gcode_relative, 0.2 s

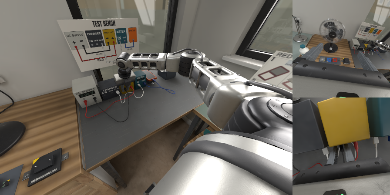R 585 -264 51, 28 -4 -96, -14 -99 0, 22. L 209 368 437, 92 -26 -29, -27 -96 2, 110. Base. Head -39 41. Camera 106 -53 422, 59 -47 -66, -63 -78 0

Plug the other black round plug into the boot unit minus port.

T1 G91 G1 X-0.5 Y-0.2 Z1.4
